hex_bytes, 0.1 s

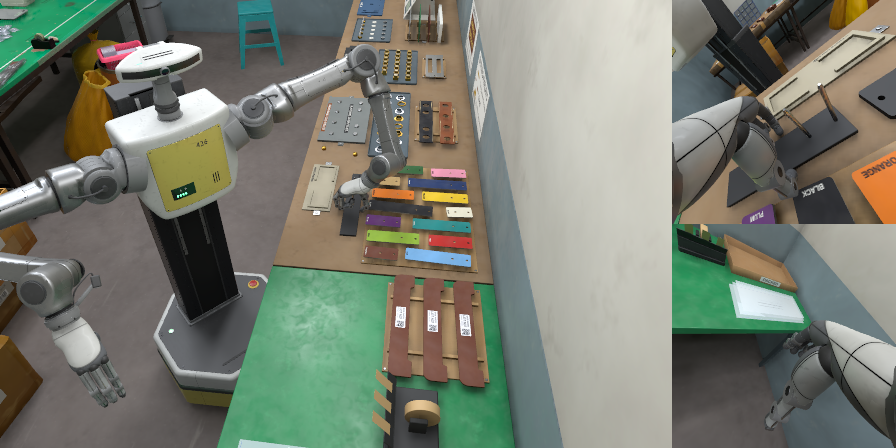R -510 949 559, 0 100 0, 62 0 -78, 104, tips 9 -10 133, 25 112 135, 7 113 135, -11 113 131. L 32 1135 1303, 0 100 0, 99 0 -12, 39, tips 13 -12 127, 17 -88 129, 7 -47 80, -11 -44 71. Base. Camera 1139, -1 68 73, 100 2 0

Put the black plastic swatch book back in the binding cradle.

800800800800800800000800800800800800800800800800800800800800800800800800800A0D800800800800800800800800800800800800800800800
